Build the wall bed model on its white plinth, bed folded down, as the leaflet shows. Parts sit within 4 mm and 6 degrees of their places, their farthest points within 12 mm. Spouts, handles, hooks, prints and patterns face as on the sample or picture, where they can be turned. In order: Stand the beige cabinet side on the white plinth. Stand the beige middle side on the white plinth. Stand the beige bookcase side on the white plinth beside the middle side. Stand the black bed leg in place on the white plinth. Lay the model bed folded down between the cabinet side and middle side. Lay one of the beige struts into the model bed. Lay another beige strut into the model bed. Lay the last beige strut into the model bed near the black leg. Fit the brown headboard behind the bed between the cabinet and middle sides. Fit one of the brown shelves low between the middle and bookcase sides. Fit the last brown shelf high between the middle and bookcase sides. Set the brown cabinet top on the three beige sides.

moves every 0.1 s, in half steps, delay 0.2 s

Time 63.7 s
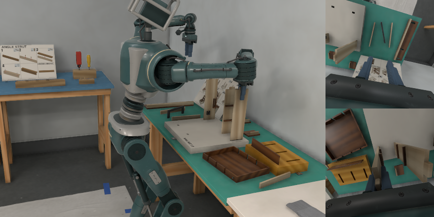C519 R601627654500600499466501594009e583573581 L541594762499600500465499593036e470553779

R502514499
R502512499
R500510500
hold
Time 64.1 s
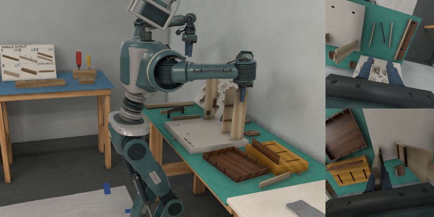C519 R601629654500600499466501594009e583574582 L541594762499600500465499593036e470553779

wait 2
R502510499
R502512499
R500518500
R500520500
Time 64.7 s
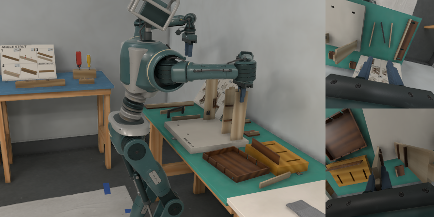C519 R601630654500600499466501594009e584575582 L541594762499600500465499593036e470553780

R500522500
R500522500
R500520500
R500516500
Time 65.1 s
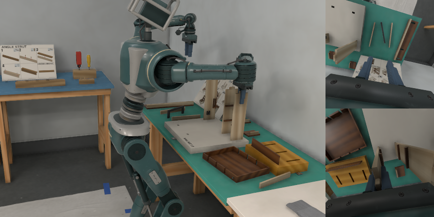C519 R601632654500600499466501594009e584575582 L541594762499600500465499593036e470553780

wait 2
R502512499
R502510499
R502506499
R500502500
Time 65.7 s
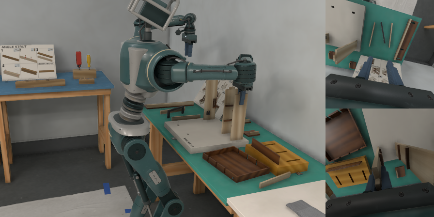C519 R601633654500600499466501594009e584576582 L541594762499600500465499593036e470553780

hold
R500500500
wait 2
R500502500500500500524
hold
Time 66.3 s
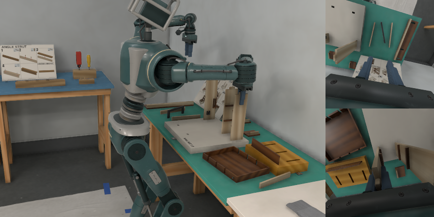C519 R601633654500600499466501594009e584576582 L541594762499600500465499593036e470553779

hold
hold
hold
hold
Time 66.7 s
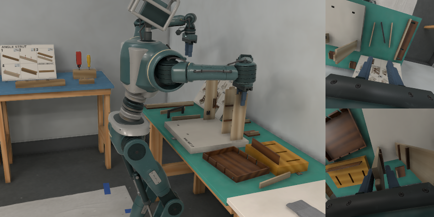C519 R601633654500600499466501594033e584576582 L541594762499600500465499593036e470553779

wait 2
R500492500 L498514499500498500497
R500482500 L494532500500494500500
R500470500 L487558500500490500500
R500458500 L483580499500486500500
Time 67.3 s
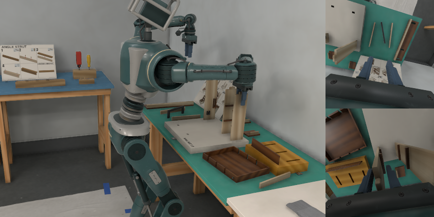C519 R601631654500600499466501594033e584575582 L540597762499600500463499593033e469554780

R499446498 L479602498500482500500
R501438496 L477616499500478500500
R503438482 L474622497500476500500e477564513
R505442463 L472622496500478500500
